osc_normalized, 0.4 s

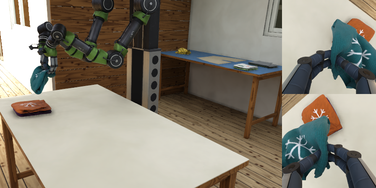R 572 -149 267, 6 0 -100, -56 -83 -3, 4, tips 0 -19 144, 12 2 146, -12 1 146. L 593 -16 267, 5 0 -100, 32 -95 2, 2, tips 0 19 143, 12 0 145, -12 -1 145. Base. Camera 1214 1415 609, -65 -70 -30, -74 67 3

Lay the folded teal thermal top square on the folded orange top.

[0.181, -0.162, -0.090, 0.002, -0.068, -0.005, 1.00, 0.000, 0.000, 0.000, 0.000, 0.000, 0.000, 0.000, 0.000, 0.000, 0.183, -0.155, -0.091, 0.000, -0.072, 0.007, 1.00, 0.000, 0.000, 0.000, 0.000, 0.000, 0.000, 0.000, 0.000, 0.000, 0.000, 0.000, 0.000]
